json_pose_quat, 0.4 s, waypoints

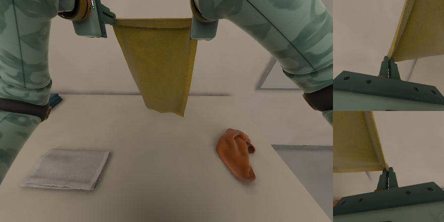R 565 -28 1337, 97 1 -23, 23 0 97, 4. L 565 223 1339, 98 -1 -22, -22 0 -98, 4. Base. Head 7 40. Camera 168 12 1341, 76 9 -64, 12 -99 0
{"right": {"position": [0.565, -0.028, 1.337], "rotation": [0.437, 0.552, 0.556, 0.442], "gripper": 0.004}, "left": {"position": [0.565, 0.223, 1.339], "rotation": [0.438, -0.551, 0.554, -0.444], "gripper": 0.004}, "base": [0.000, 0.000, 0.000], "head": [0.122, 0.699]}

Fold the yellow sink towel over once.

{"right": {"position": [0.564, -0.029, 1.338], "rotation": [0.438, 0.551, 0.555, 0.443], "gripper": 0.003}, "left": {"position": [0.564, 0.222, 1.340], "rotation": [0.440, -0.551, 0.553, -0.445], "gripper": 0.002}, "base": [-0.063, 0.026, 0.087], "head": [0.125, 0.699]}
